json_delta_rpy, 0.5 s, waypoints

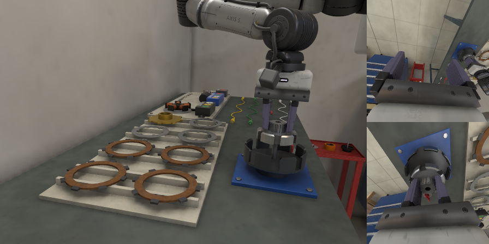R 319 -369 113, 0 0 -100, -10 -100 0, 33. L 446 -50 341, 0 0 -100, 0 -100 0, 94. Base. Camera 851 -408 249, -92 -27 -27, -29 96 2

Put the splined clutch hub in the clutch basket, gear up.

{"right": {"position": {"x": 1.0, "y": 0.4, "z": -37.3}, "grip": 0.26}, "left": {"position": {"x": 0.3, "y": -0.2, "z": 0.0}}}
